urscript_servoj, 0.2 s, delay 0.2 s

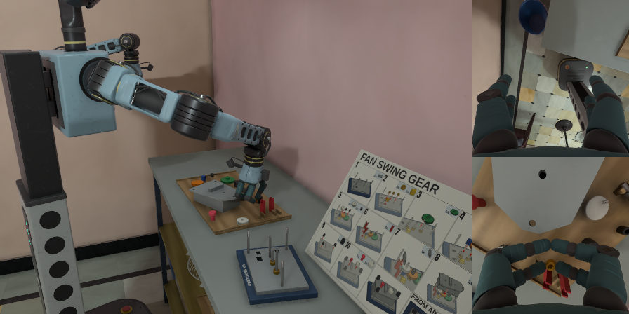R joints 57 69 -80 96 83 -70 -1, 429 -351 36, -5 11 -99, 89 45 0, 0, tips 19 -6 109, 19 8 108, -19 14 109, -19 -14 109. L joints 114 89 -96 129 -78 104 -48, 342 334 297, 0 0 -100, 0 -100 0, 112, tips 19 66 131, 19 -66 131, -19 -66 131, -19 66 131. Torso joints 743. Base. Camera -240 -1246 555, 54 78 -31, 82 -57 -1
servoj([0.9882, 1.2111, -1.4009, 1.6708, 1.4485, -1.2148, -0.0220]) # right
rq_move(255) # right
set_thumb([0.019, -0.006, 0.109]) # right
set_index([0.019, 0.008, 0.108]) # right
set_middle([-0.019, 0.014, 0.109]) # right
set_ring([-0.019, -0.014, 0.109]) # right
servoj([1.9847, 1.5525, -1.6712, 2.2561, -1.3619, 1.8067, -0.8428]) # left
rq_move(0) # left
set_thumb([0.019, 0.066, 0.131]) # left
set_index([0.019, -0.066, 0.131]) # left
set_middle([-0.019, -0.066, 0.131]) # left
set_ring([-0.019, 0.066, 0.131]) # left
set_torso([0.743])
set_base([0.000, 0.000, 0.0000])

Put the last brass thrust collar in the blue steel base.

servoj([0.9808, 1.4605, -1.3585, 1.7655, 1.5546, -1.2321, -0.1749]) # right
set_thumb([0.019, -0.006, 0.108]) # right
set_index([0.019, 0.007, 0.108]) # right
set_middle([-0.019, 0.013, 0.108]) # right
set_ring([-0.019, -0.012, 0.108]) # right
set_base([0.000, 0.000, -0.0001])
